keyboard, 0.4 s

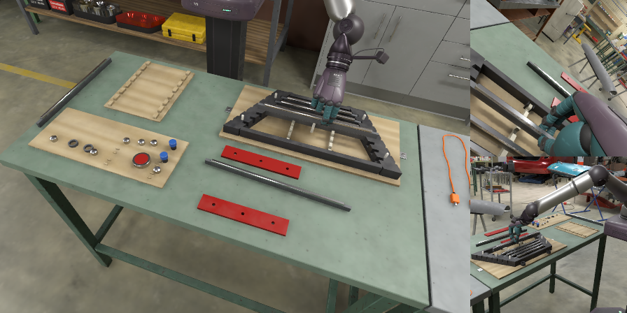R 281 581 621, -4 100 -6, -30 -7 -95, 2, tips 16 37 124, 24 54 126, 8 54 125, -10 42 57, -20 38 56. Base. Camera 1525, 3 77 63, 100 -4 0

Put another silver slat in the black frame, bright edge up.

> d1 f10 s1 x2
